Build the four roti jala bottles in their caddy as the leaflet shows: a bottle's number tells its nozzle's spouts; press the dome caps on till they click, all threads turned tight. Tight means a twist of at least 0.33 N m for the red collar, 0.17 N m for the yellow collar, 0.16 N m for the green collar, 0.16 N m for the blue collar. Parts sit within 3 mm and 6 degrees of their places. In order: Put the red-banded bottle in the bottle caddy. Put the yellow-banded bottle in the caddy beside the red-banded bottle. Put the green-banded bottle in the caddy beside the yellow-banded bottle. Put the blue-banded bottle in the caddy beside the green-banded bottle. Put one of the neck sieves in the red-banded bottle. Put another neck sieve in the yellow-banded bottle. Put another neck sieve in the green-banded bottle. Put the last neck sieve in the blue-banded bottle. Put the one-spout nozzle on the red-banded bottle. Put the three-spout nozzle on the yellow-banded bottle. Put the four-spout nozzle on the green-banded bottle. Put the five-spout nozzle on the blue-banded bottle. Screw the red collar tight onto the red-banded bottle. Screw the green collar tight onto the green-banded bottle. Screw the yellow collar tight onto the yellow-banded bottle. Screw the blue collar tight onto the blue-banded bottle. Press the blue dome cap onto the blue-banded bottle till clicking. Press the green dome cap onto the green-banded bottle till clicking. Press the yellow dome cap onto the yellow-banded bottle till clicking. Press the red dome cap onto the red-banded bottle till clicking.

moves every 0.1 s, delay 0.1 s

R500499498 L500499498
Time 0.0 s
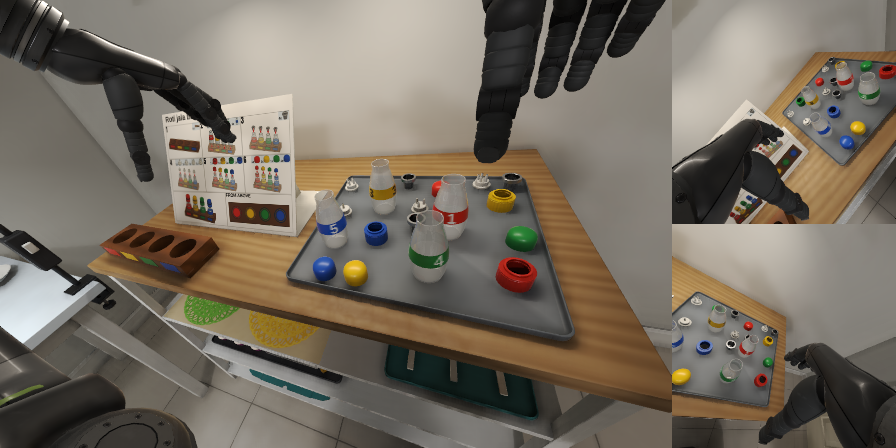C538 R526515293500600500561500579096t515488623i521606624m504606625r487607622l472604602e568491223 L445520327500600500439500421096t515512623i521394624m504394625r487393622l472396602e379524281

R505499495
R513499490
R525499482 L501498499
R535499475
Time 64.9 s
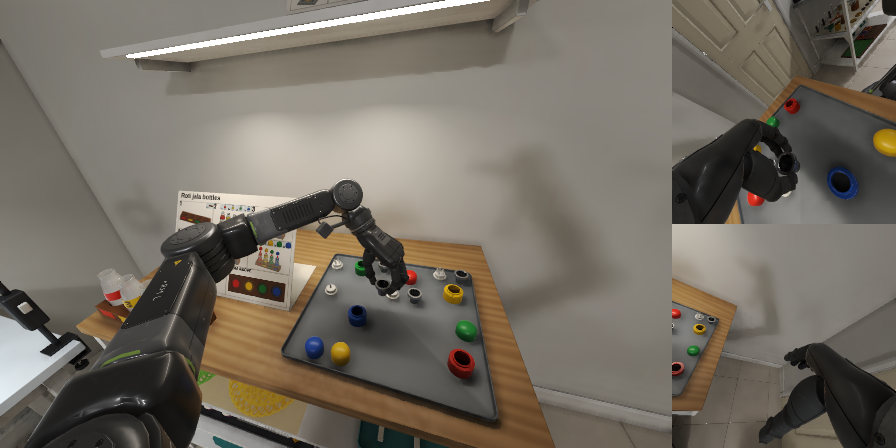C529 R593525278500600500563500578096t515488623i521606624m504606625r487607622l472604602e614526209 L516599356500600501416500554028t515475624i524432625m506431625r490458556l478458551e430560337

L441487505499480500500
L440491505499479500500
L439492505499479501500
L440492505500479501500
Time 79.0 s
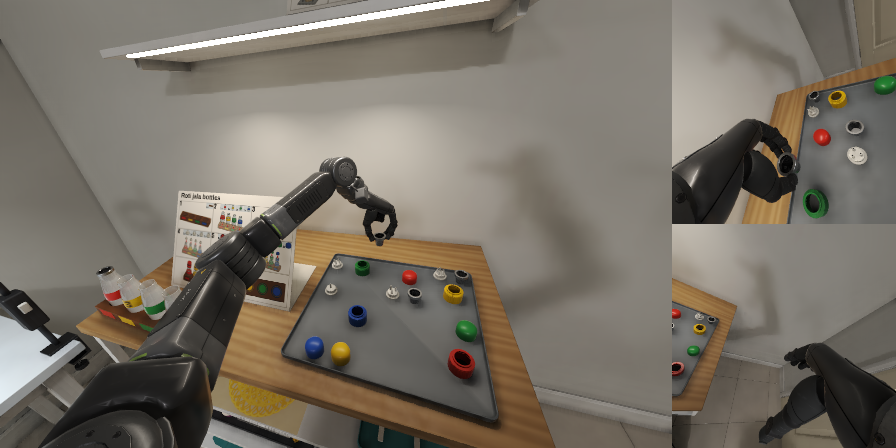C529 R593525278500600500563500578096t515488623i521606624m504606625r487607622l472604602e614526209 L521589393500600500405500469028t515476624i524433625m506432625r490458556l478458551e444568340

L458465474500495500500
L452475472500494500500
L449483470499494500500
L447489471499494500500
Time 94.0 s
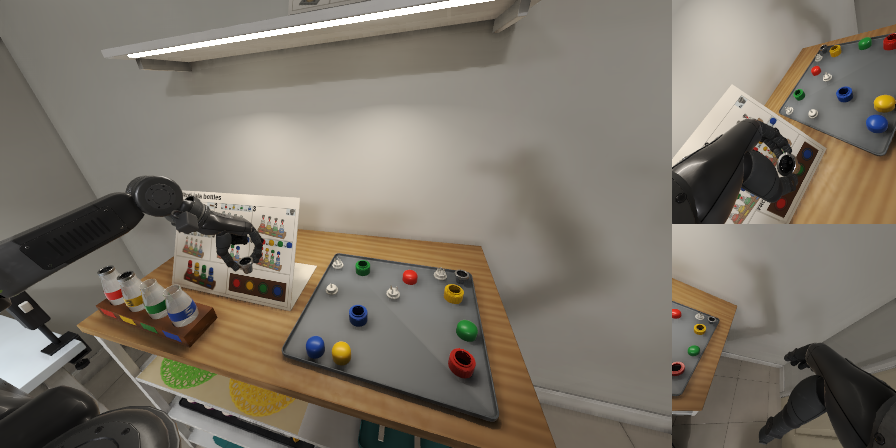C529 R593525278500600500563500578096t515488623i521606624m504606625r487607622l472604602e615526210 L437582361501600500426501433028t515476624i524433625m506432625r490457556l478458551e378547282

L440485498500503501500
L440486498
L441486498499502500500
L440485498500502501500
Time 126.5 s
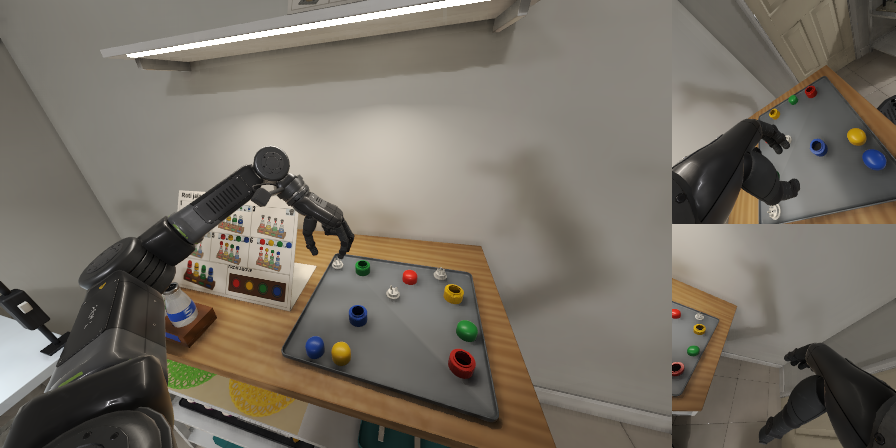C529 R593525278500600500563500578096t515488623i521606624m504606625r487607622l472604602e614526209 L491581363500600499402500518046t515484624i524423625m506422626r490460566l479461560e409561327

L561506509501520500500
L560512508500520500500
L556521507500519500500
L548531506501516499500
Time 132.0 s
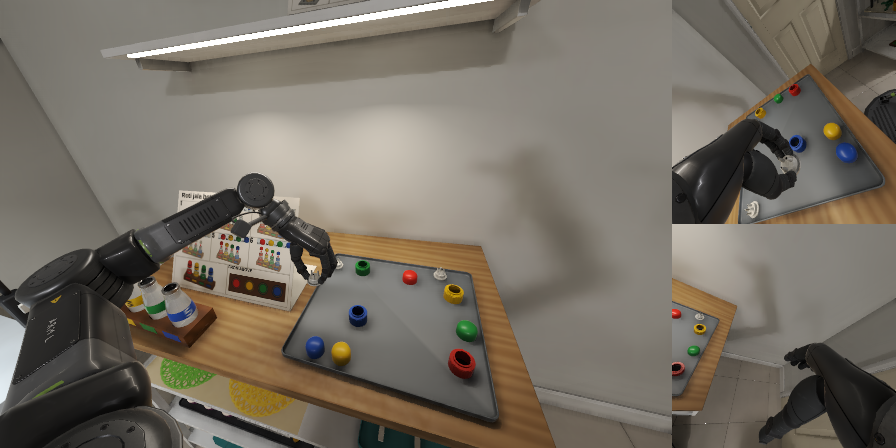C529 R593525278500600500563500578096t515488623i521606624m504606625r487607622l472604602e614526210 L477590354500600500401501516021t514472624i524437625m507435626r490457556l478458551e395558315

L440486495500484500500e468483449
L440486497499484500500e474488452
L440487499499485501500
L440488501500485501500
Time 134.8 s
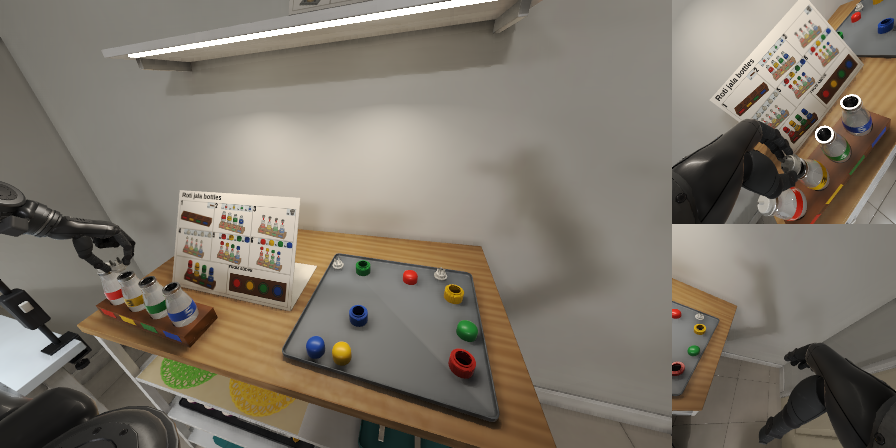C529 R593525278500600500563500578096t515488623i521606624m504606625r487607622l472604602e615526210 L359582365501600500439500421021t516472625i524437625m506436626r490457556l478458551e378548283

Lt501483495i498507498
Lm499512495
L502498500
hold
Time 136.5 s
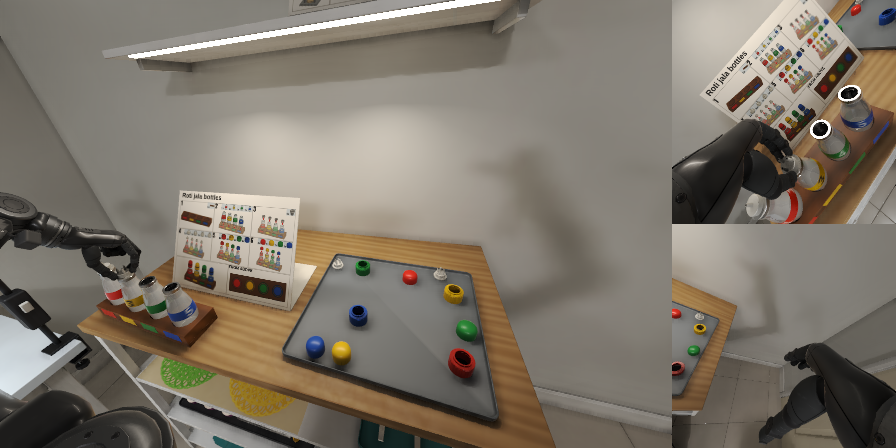C529 R593525278500600500563500578096t515488623i521606624m504606625r487607622l472604602e615526210 L359589366500600501439501421020t515473624i524438625m506439624r490457556l478458551e377551282

L501497500t500501500i500498500m500498500
L501488499t500501500i500497499m500497500
L502475499t500502500i500497500m500497500e503488503
L508460499t500507500i500491501m500490501r500502503l501501503
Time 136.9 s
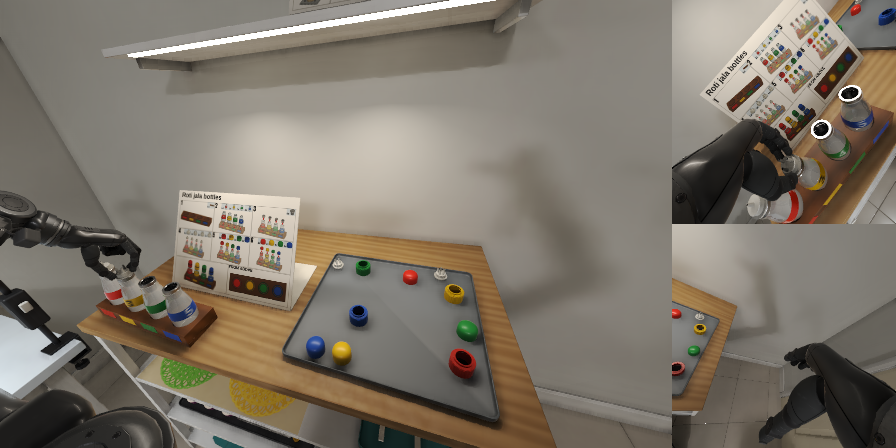C529 R593525278500600500563500578096t515488623i521606624m504606625r487607622l472604602e615526210 L359587366500600500439500421024t515475624i524435625m506437624r490457556l478458551e378550282

L516453498500499500500t500502500i500496501m500495501r500501503l500501503
L533460497500498500500t500505500i500493500m500492501r500502506l501502506
L548475495500496500500t500504500i500494500m500493501r500501504l500501503
L558490494500496500500r500500503l500500503
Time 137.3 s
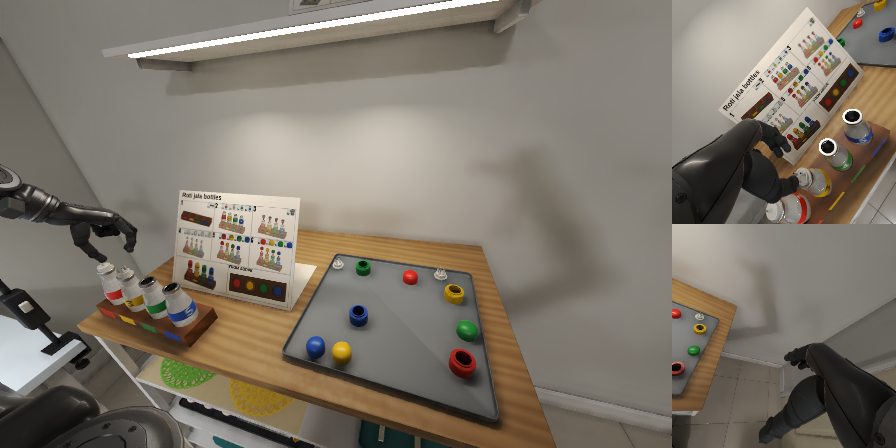C529 R593525278500600500563500578096t515488623i521606624m504606625r487607622l472604602e615526209 L365572365500600500440500420036t515480624i524428625m506429625r490458560l478460554e378544281

L561498493500496500500r500500502l500500502e496492472
L562502493500496500500i500499500r500500502
L563504493500495500500r500500502l501500501
L563504493501495499500r500500502l501500501
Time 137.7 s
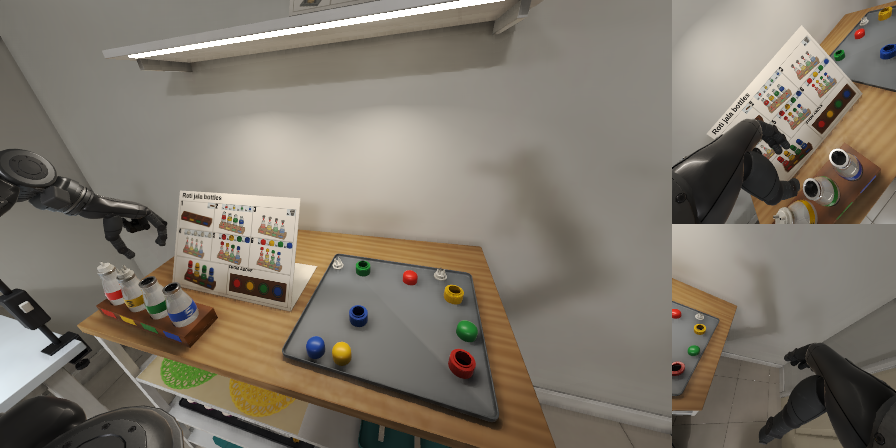C529 R593525278500600500563500578096t515488623i521606624m504606625r487607622l472604602e615526210 L387571363499600500444499417045t515483624i524423626m506423625r490459564l478460558e377541271

L562503494501496499500r500501501
L562503494500496499500r500501501l500501501
L562503494500496500500
L562503493500496500500
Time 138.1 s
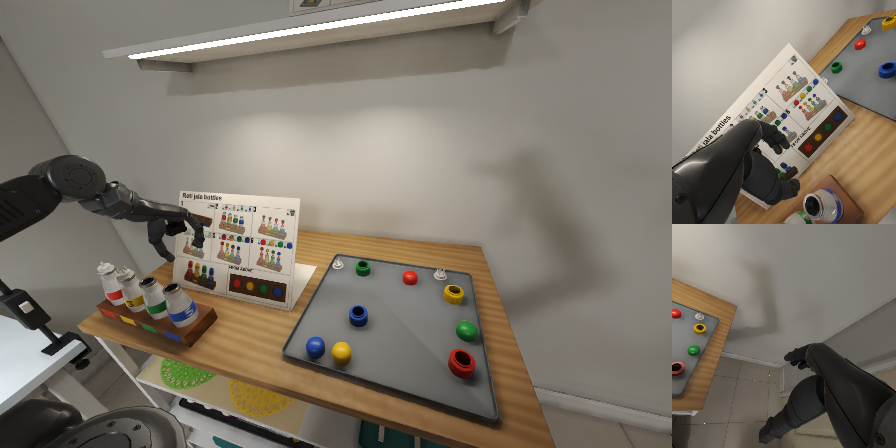C529 R593525278500600500563500578096t515488623i521606624m504606625r487607622l472604602e615526210 L410572361499600500449500414046t515483624i524423626m506423625r490460566l479461559e377537268

L563502493500496499500e509481512
L562502493500495499500e510481517
L562503494500495499500e512482523
L563503494500496500500
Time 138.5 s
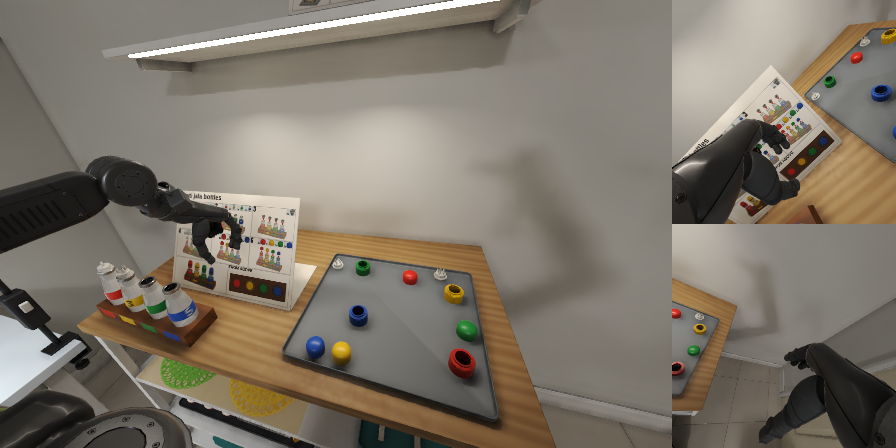C529 R593525278500600500563500578096t515488623i521606624m504606625r487607622l472604602e615526210 L433573359499600500454499411046t515483624i524423626m506423625r490460566l478461559e380530272

L563503495500496500500
L562503498500495499500
L559504503501495499500
L553505510500495499500
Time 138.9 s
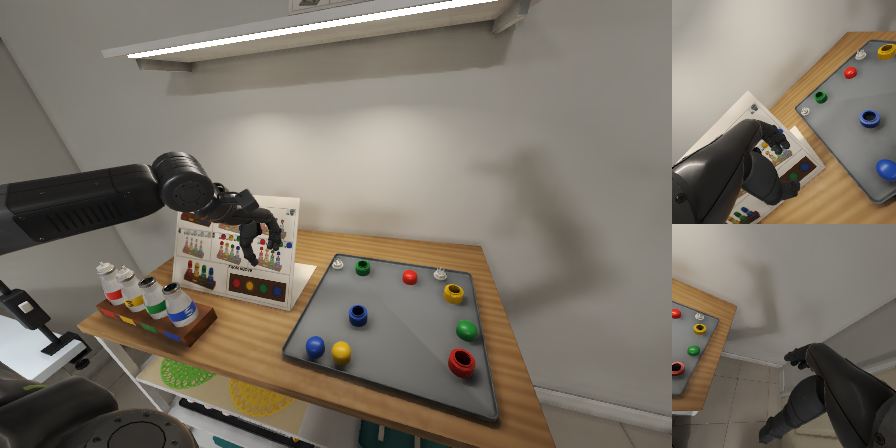C529 R593525278500600500563500578096t515488623i521606624m504606625r487607622l472604602e615526210 L457575357499600500459499409046t515483624i524423626m506423625r490460566l478461559e386525286

L545504516500496499500e523517553
L538504521500496499500e525512545
L533505527501496499500
L530506534501495500500
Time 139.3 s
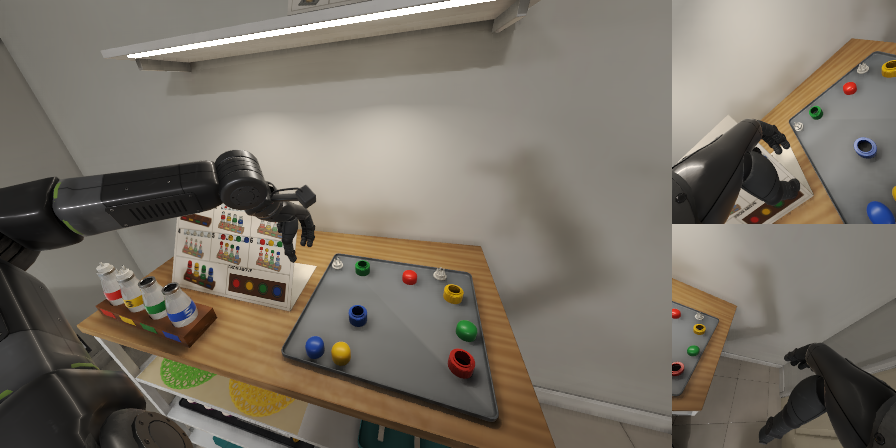C529 R593525278500600500563500578096t515488623i521606624m504606625r487607622l472604602e614526210 L474577363499600499464499407046t515483624i524423626m506423625r490460566l478461559e395528305

L527506543501495500500
L524507550501496500500
L518511555501496499500
L514516555501496499500
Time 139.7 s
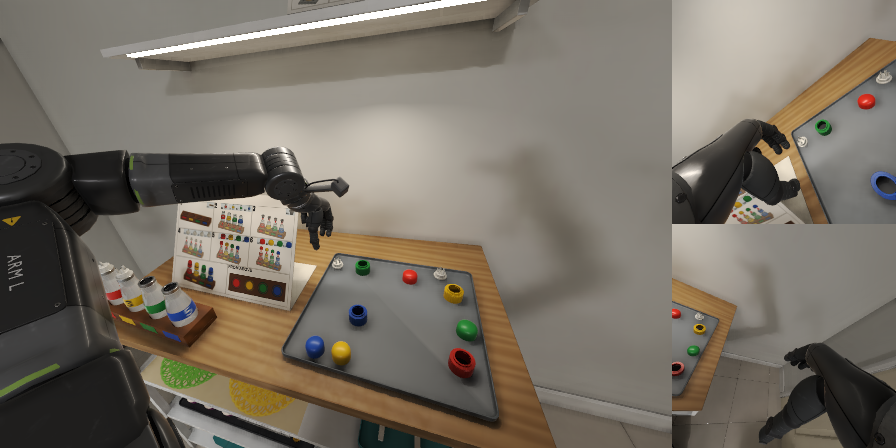C529 R593525278500600500563500578096t515488623i521606624m504606625r487607622l472604602e614526210 L485580378499600499470499404046t515483624i524423626m506423626r490460566l478461559e410520316

L511527550501496499500
L509537543
L506546531501498500500
L504549520
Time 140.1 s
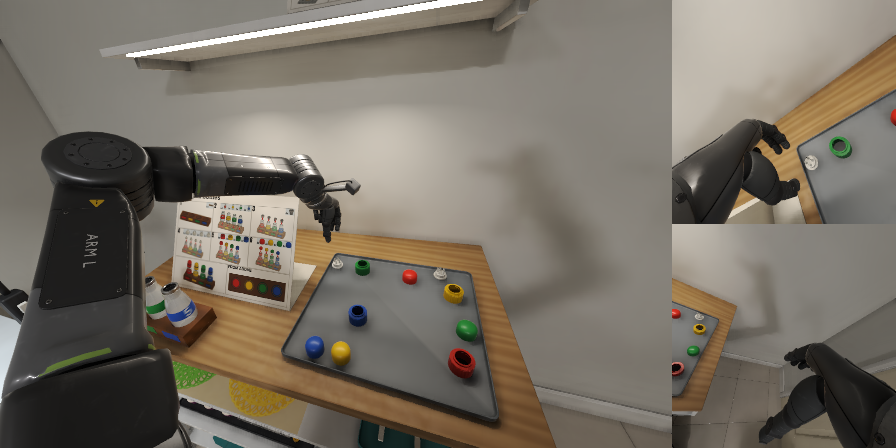C529 R593525278500600500563500578096t515488623i521606624m504606625r487607622l472604602e614526210 L490590398500600499475499403046t515483624i524423626m506423626r490460566l478461559e424521325

L502544509
L501534503
L500519500
hold
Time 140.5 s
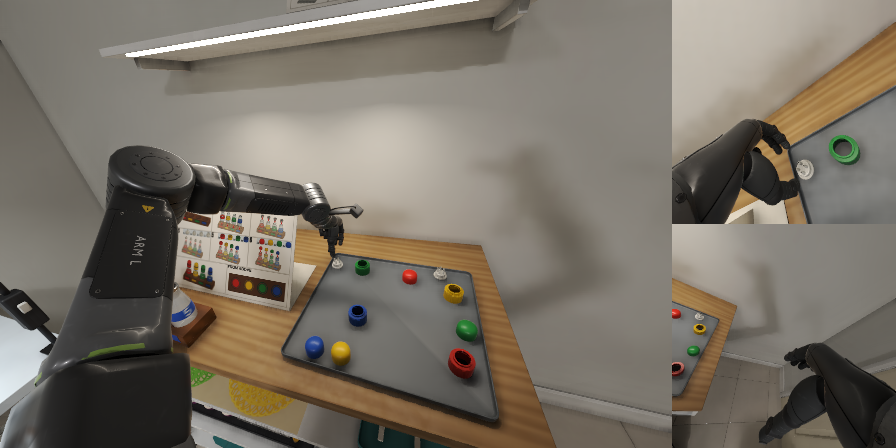C529 R593525278500600500563500578096t515488623i521606624m504606625r487607622l472604602e614525209 L491607403499600499476499403046t515483624i524423626m506423626r490460566l478461559e431527330

hold
L500498499
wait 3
L500498498
hold
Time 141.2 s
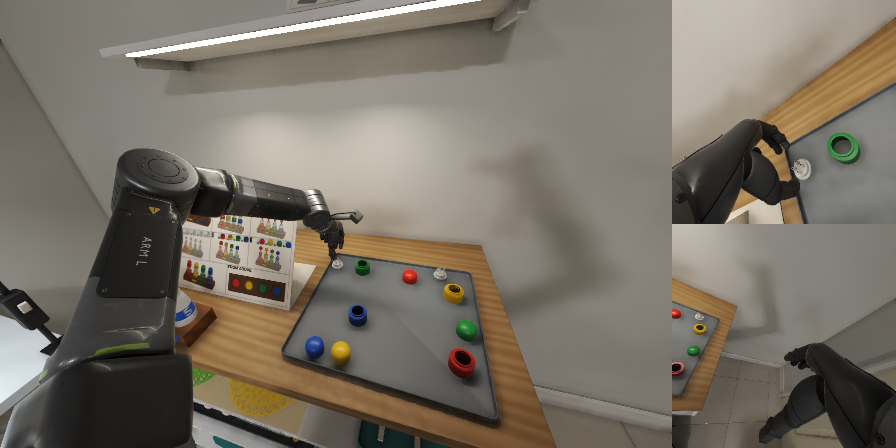C529 R593525278500600500563500578096t515488623i521606624m504606625r487607622l472604602e614525209 L491610403500600500476500403046t515483624i524423626m506423626r490460566l478461559e432527331

L499498498
hold
hold
hold
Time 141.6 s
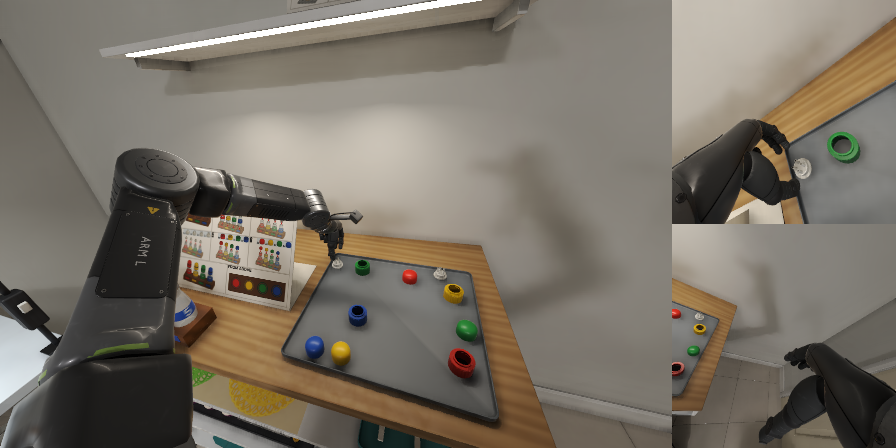C529 R593525278500600500563500578096t515488623i521606624m504606625r487607622l472604602e614526209 L490610403499600500476500403046t515483624i524423626m506423626r490460566l478461559e431527331

L501509499
L502520499501500499500
L501528498
L501526498
L500517498
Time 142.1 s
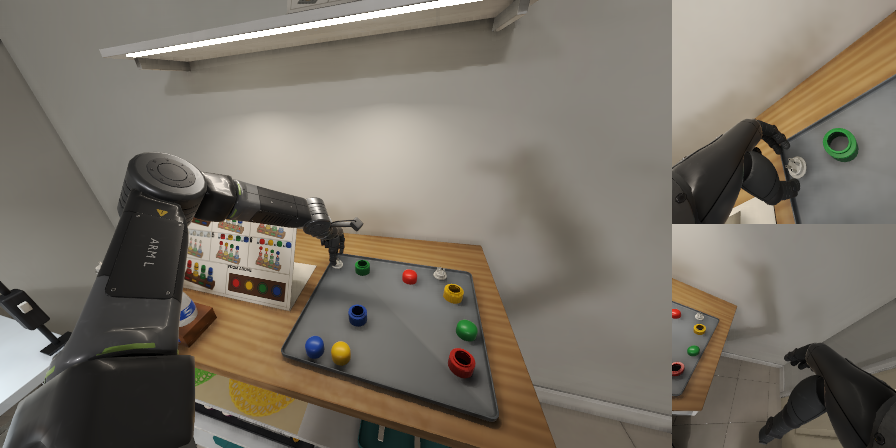C529 R593525278500600500563500578096t515488623i521606624m504606625r487607622l472604602e614526209 L491616403500600500476500403046t515483624i524423626m506423626r490460566l478461559e433530333

hold
L500499499
Lt500497500i500503500m500503500
Lt500491500i500509500m500509500
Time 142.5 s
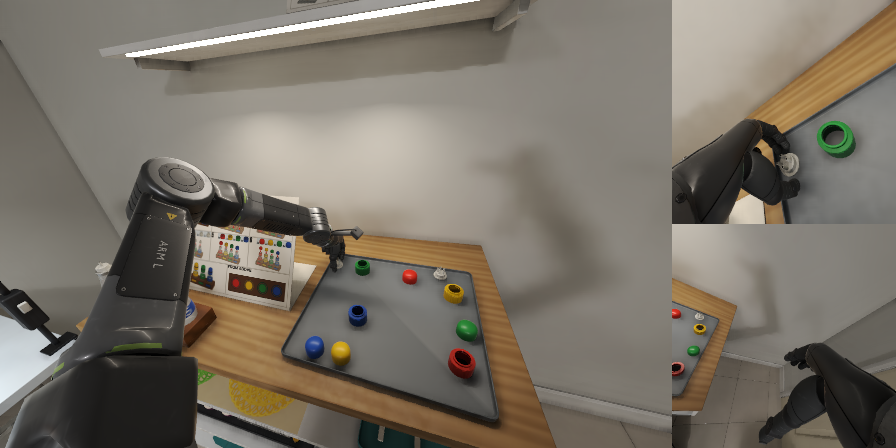C529 R593525278500600500563500578096t515488623i521606624m504606625r487607622l472604602e614525209 L491621403500600500476500403046t515483624i524423626m506423626r490460566l478461559e434531333

Lt500488500i500512500m500512500
Lt500489500i500512500m500512500
Lt500498499i500502499m500502499
Lt501494498i499502499m500501498r500500498l501499499
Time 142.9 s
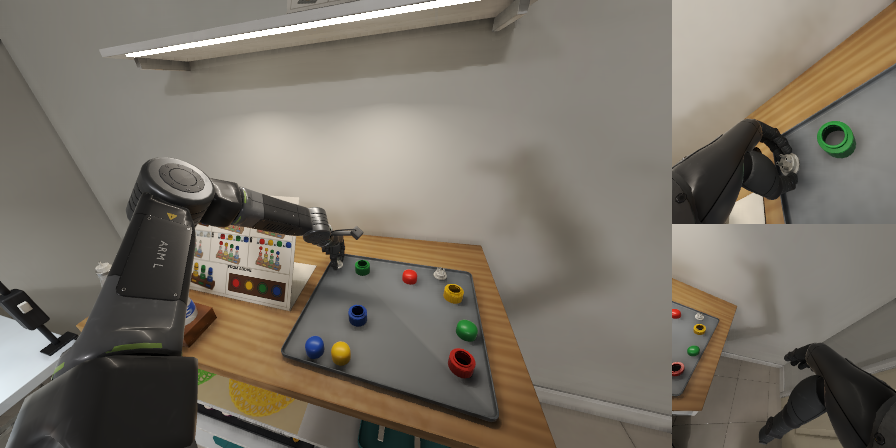C529 R593525278500600500563500578096t515488623i521606624m504606625r487607622l472604602e614526209 L491621403500600500476501403026t515475625i524433626m506434626r490460566l478461559e434532334

Lt501495498r500500497l501499498
Lt501492498i500505499m500504499r500500497l500500497
Lm500506499r500500497l500500498
Lt501492499i499506499l500500498
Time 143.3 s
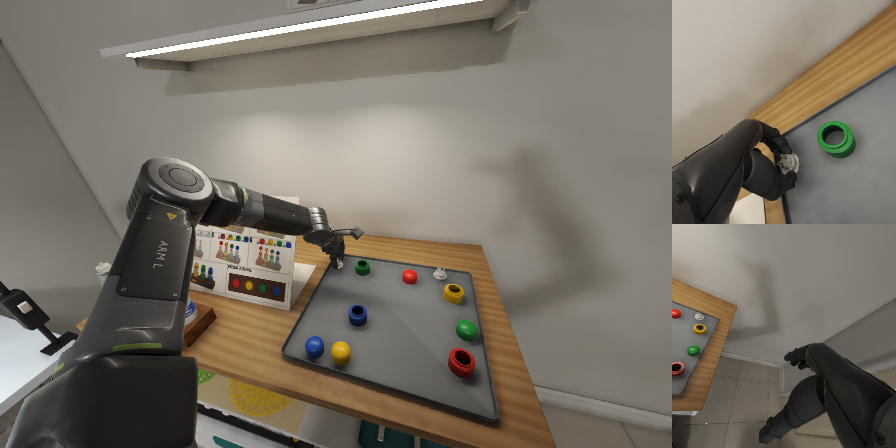C529 R593525278500600500563500578096t515488623i521606624m504606625r487607622l472604602e614526209 L491621403500600500476500403023t515472624i524434625m506433625r490460563l479460557e434531334

Lt501490498i499505499m500506498r500499498l500499498
Lt501489498m500506498r500499498l500499498
L500494499t501487497i499505499m500507498r500499498l500499498
L500483499
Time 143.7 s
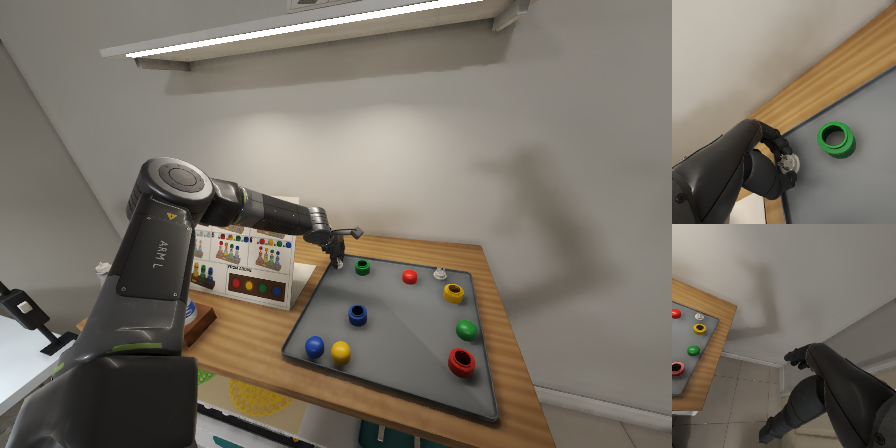C529 R593525278500600500563500578096t515488623i521606624m504606625r487607622l472604602e614526210 L491620403500600501476501403022t515472624i524436625m506434625r490459561l478460555e434531334

L500467495500499500500t501486496i499507498m500510496r500499498l500499498
L500452488t501485496i499509498m500511496r500499498
L501449475500498500500
L501455461500497500500t502484496r499499498l500500499e481474480
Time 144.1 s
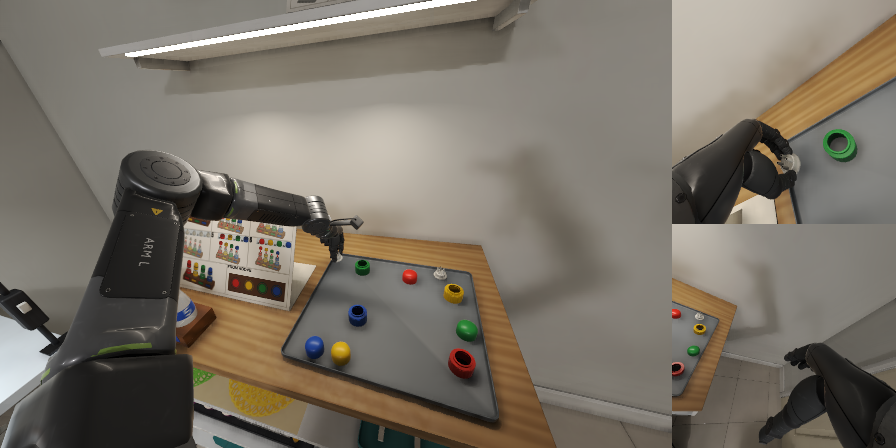C529 R593525278500600500563500578096t515488623i521606624m504606625r487607622l472604602e614525209 L491610402500600500477501403021t515471624i524436625m506434626r490458558l478458552e431527330

L501465449500495501500
L500472443500495501500
L497475441499494500500
L490476442499494500500
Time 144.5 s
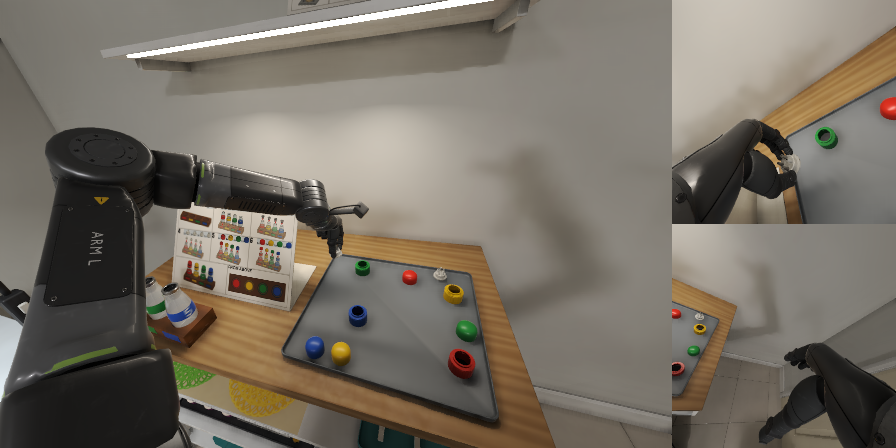C529 R593525278500600500563500578096t515488623i521606624m504606625r487607622l472604602e614526210 L491596385500600501482501402021t515471624i524437626m506434626r490457556l478458552e423518323

L479476447499493500500
L467477453500493501500
L456479464499492501500e453509467
L448482475499493501500e455508460
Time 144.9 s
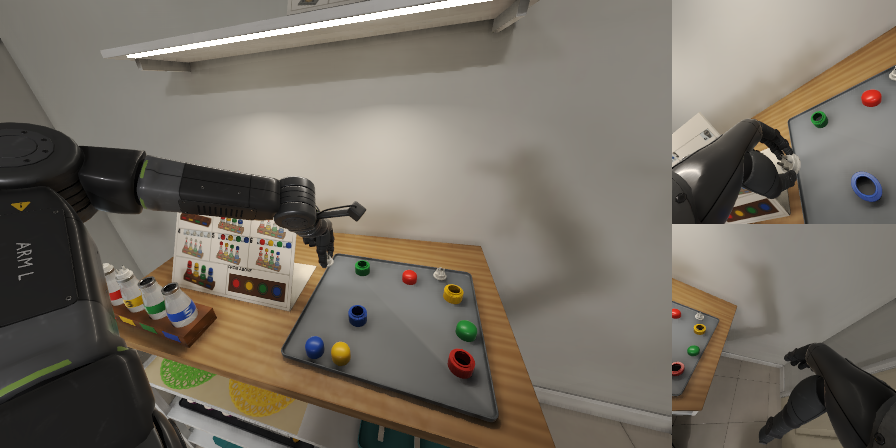C529 R593525278500600500563500578096t515488623i521606624m504606625r487607622l472604602e614526210 L484588366501600501490501400021t515471624i524437626m506434626r490457556l478458552e410516313

L442485485499493500500e458505454
L439488492499494501500e464501450
L438489497499494501500e471498449
L438490500499494501500e478496449
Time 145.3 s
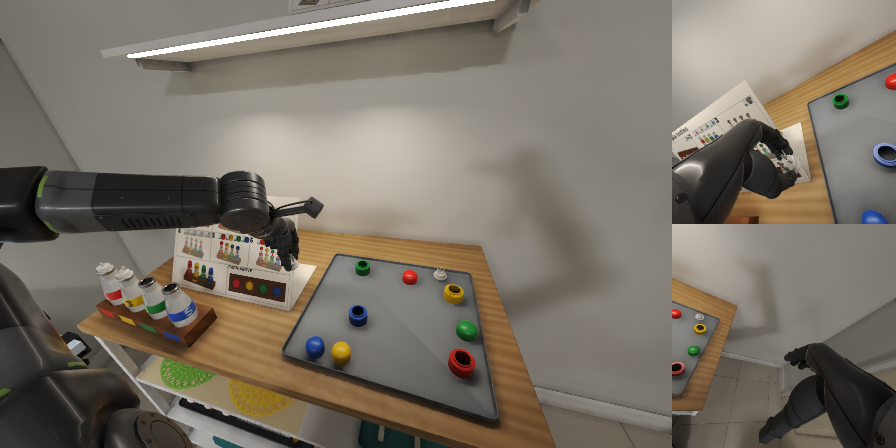C529 R593525278500600500563500578096t515488623i521606624m504606625r487607622l472604602e615526210 L464582359501600501499501400021t515471624i524437626m506434626r490457556l478458552e394519296

L437489501500494501500
L438490500500494501500
L438490500500494501500
L438489500500494501500
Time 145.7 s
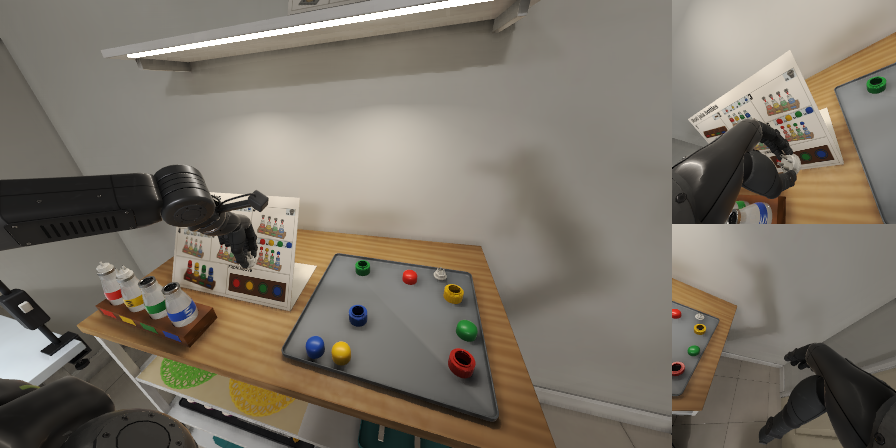C529 R593525278500600500563500578096t515488623i521606624m504606625r487607622l472604602e614526210 L440578359500600500507500400021t515471624i524437626m506434626r490457556l478458552e387518277

L439489500500494501500e488513468
L439489500500494500500e484525475
L439490500500494500500e486525479
L439490501500494501500e492516482
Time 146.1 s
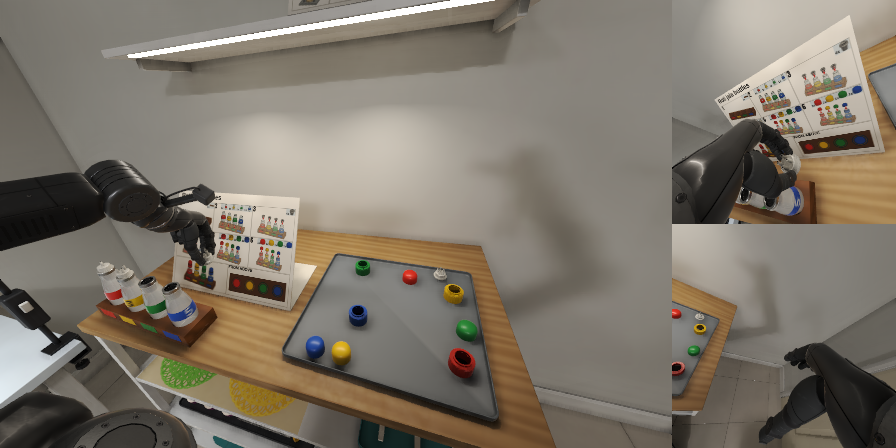C529 R593525278500600500563500578096t515488623i521606624m504606625r487607622l472604602e614526210 L416575359500600500515500401021t515471624i524437626m506434626r490457556l478458552e382523265

L439490500500494501500
L440490501500495501500t503485496i499507498m499511495l500500499
L443498500500495501500
L451513500500495501500
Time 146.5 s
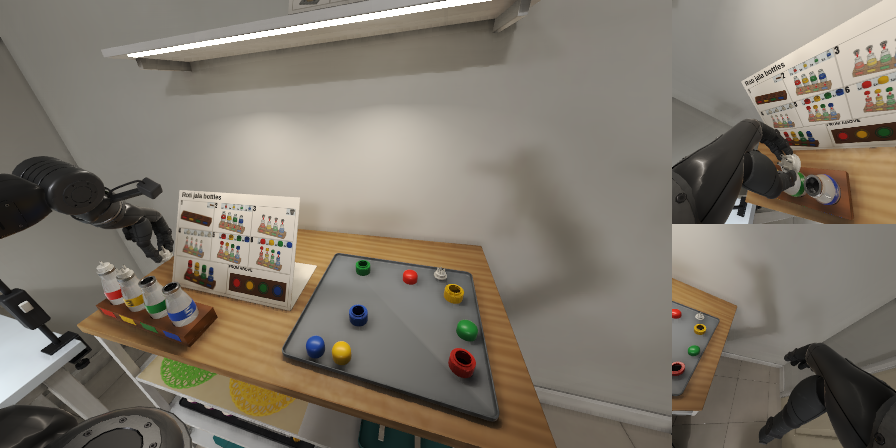C529 R593525278500600500563500578096t515488623i521606624m504606625r487607622l472604602e615526210 L393571359501600500522500402021t515471624i524437626m506435626r490457556l478458551e380528258

L466524500
L482527501t501483495
L496520501
L501510500
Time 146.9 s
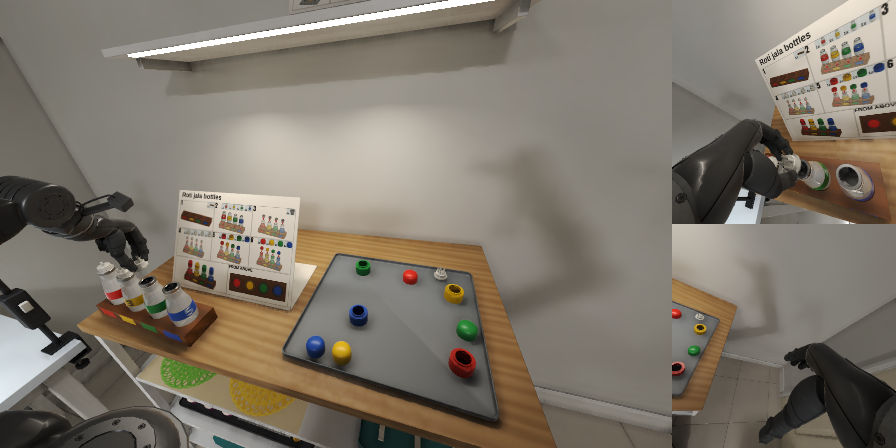C529 R593525278500600500563500578096t515488623i521606624m504606625r487607622l472604602e615526210 L378578359500600500526500403021t516471624i524437626m505435625r489457556l478458551e379532257

hold
hold
hold
hold
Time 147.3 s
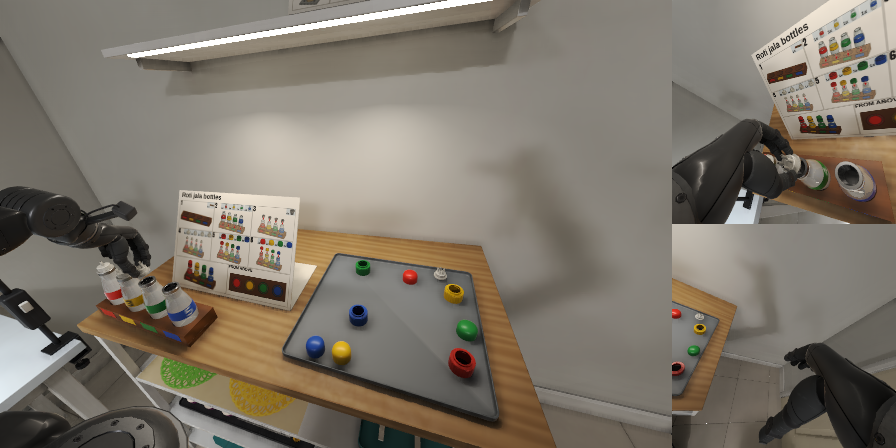C529 R593525278500600500563500578096t515488623i521606624m504606625r487607622l472604602e615526210 L378581359500600500526501403021t515471624i524437626m505435625r489457556l478458551e378533257

hold
L502499500
L502499501
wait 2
L502499500
hold
L502500500
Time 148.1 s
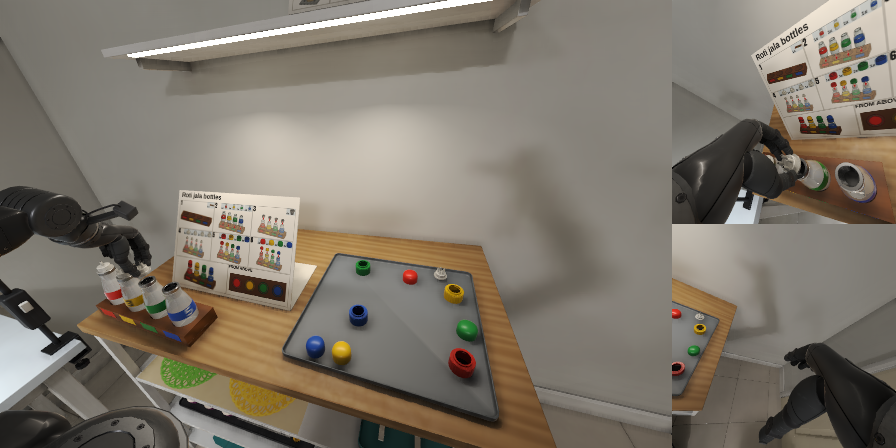C529 R593525278500600500563500578096t515488623i521606624m504606625r487607622l472604602e615526210 L378581359500600500526500403021t515471624i524437626m505435625r489457556l478458551e378533257

L500507499
L500514499
L500519499
L501518500
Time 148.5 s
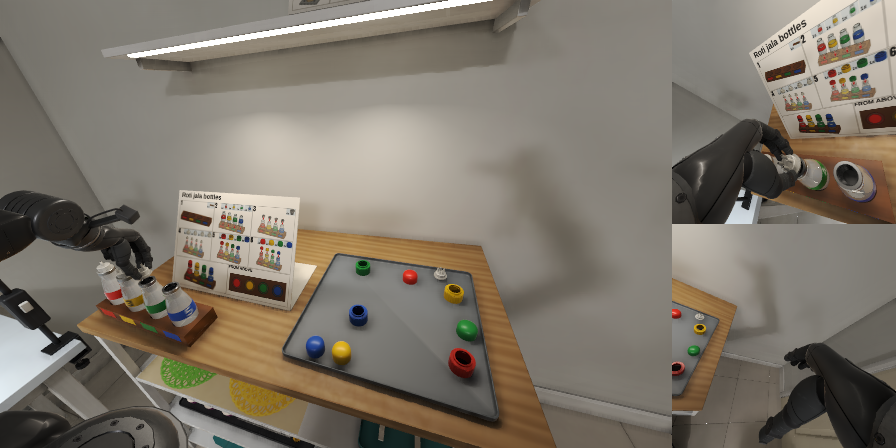C529 R593525278500600500563500578096t515488623i521606624m504606625r487607622l472604602e615526210 L378584359500600500526500403021t515471624i524437626m505435625r489457556l478458551e378533257

L501512500t500484495i498508497
L502508500499500500500
Lm501507497
hold
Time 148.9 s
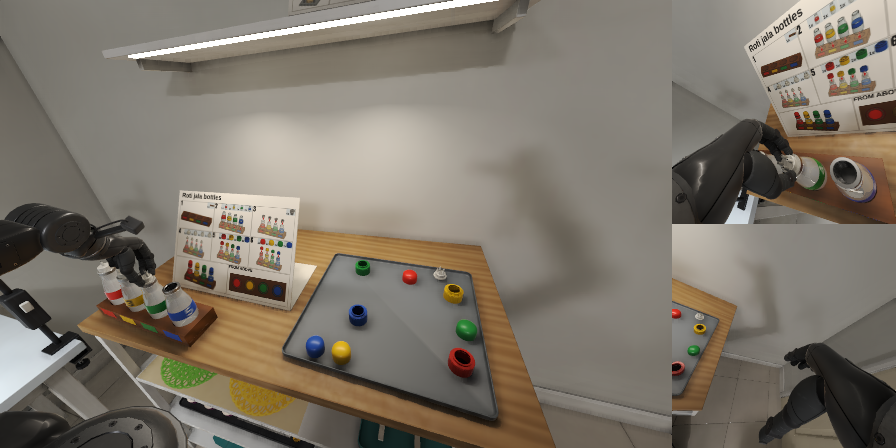C529 R593525278500600500563500578096t515488623i521606624m504606625r487607622l472604602e614526210 L377588360500600501526501403019t514471624i524437625m505438624r489457556l478458551e377534258

hold
L501501500t501491498i499504499m500503499
L501499500t500499500i500499500m499500500
Lt500501500m499499500
L501497500t500501500i500498500m500499500
L502488499t500502500i500498500m500498500
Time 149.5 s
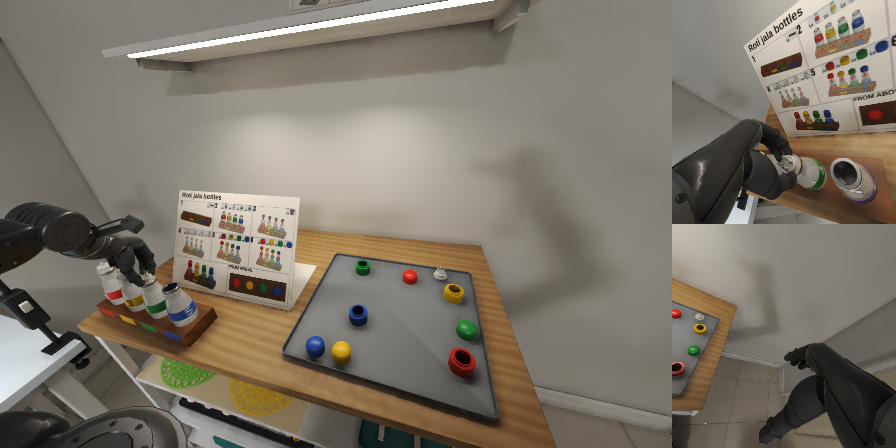C529 R593525278500600500563500578096t515488623i521606624m504606625r487607622l472604602e615526210 L377588359500600500526500403022t514473624i524436625m505437624r489457556l478458551e378534258

L503475499t500502500i500497500m500497500
L507460500500502500500t500508500i500491500m500491501r500501502l501501503
L515452501500505500500t501502500i500497500m501496501r500502506
L531460501500510500500t501502500i500496500m501495501r500501505l501502506
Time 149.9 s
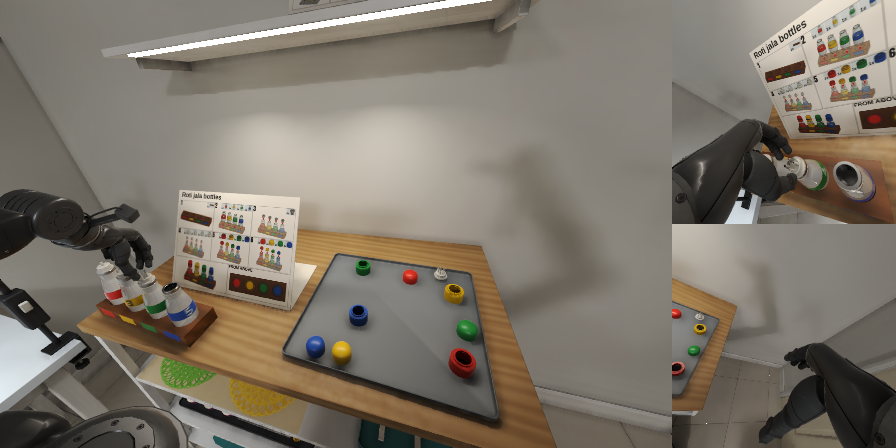C529 R593525278500600500563500578096t515488623i521606624m504606625r487607622l472604602e615526210 L378581359500600500526500403030t514477624i524431625m505432624r490458557l478459551e378532257

L547475501500516500500
L557490502499520500500r500500502l500500503
L561497503500521500500r500500502l500500502
L561502503500521500500r500500502
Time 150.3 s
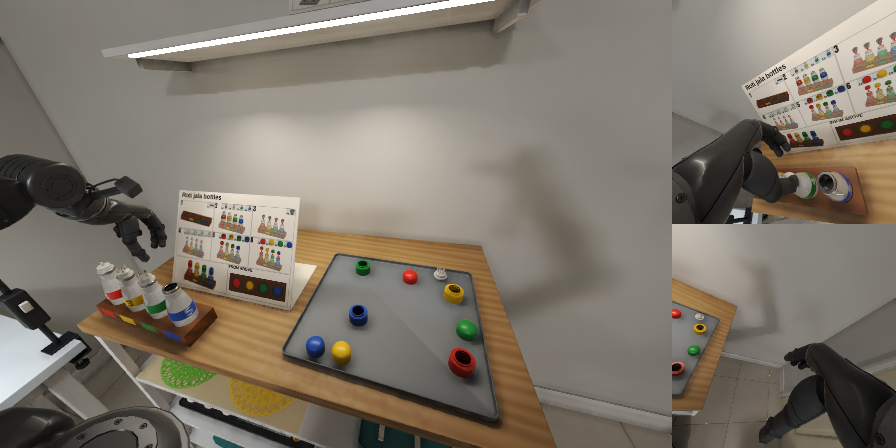C529 R593525278500600500563500578096t515488623i521606624m504606625r487607622l472604602e615526210 L393570360500600500508500400036t515479624i524427625m506428625r490459562l478461557e379531260

L561502502500521499500r500500502l501500502
L560502502500522499500
L561502502500522499500
L561502502500522500500r500501501
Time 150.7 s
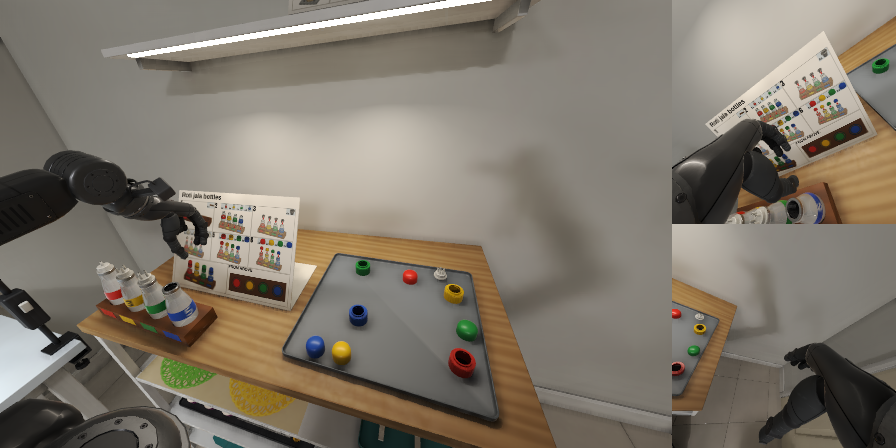C529 R593525278500600500563500578096t515488623i521606624m504606625r487607622l472604602e615526210 L416570361500600500480500402036t515479624i524427625m506428625r490459565l479461559e378533267

L561502502500521500500
L561502502500521500500
L561503502500521499500
L560502503500521499500
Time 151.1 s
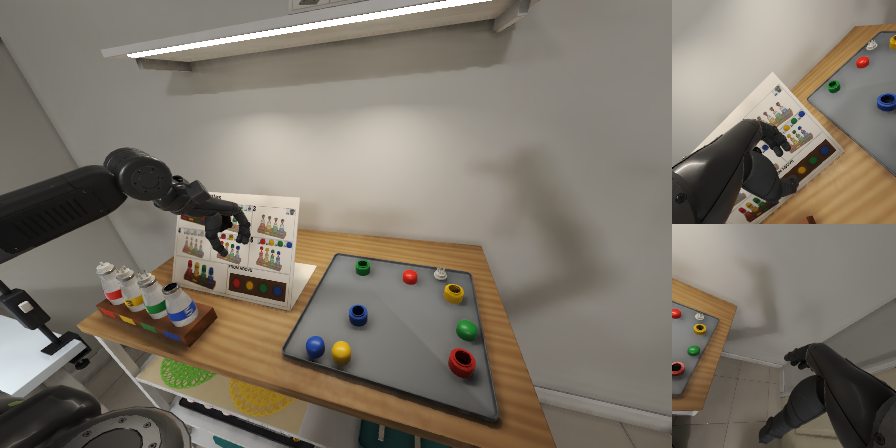C529 R593525278500600500563500578096t515488623i521606624m504606625r487607622l472604602e615526210 L438572362500600500453500412036t515479624i524427625m506428625r490460566l479461560e380536280

L559502505500521499500
L559502507500521500500
L558503509500521500500
L558503511500521500500
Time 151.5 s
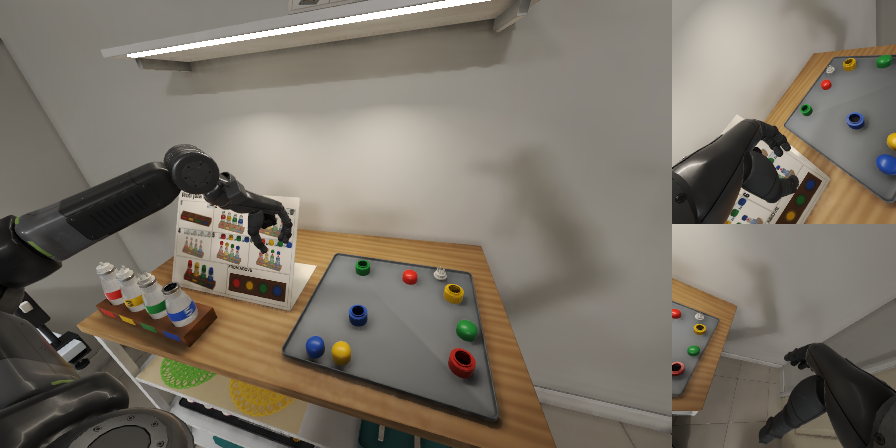C529 R593525278500600500563500578096t515488623i521606624m504606625r487607622l472604602e615526210 L461573364500600500431500428036t515479624i524427625m506428625r490460566l479461560e386544300

L556503514500521500500e553559562
L556504517500521499500e561551554
L556503519501521500500
L556504521501521500500
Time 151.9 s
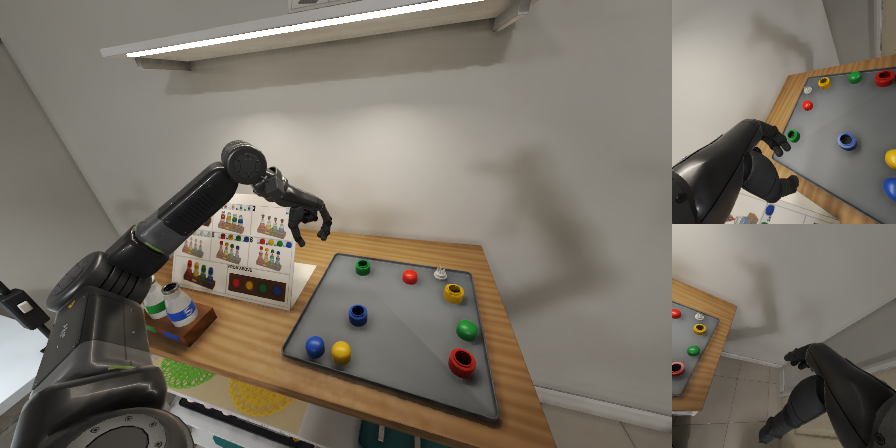C529 R593525278500600500563500578096t515488623i521606624m504606625r487607622l472604602e614526209 L482575369500600499414500450036t515479624i524427625m506428625r490460566l479461560e404565323

L555504523501521500500
L554504528500521500500
L551505531500521500500
L548509534501520500500
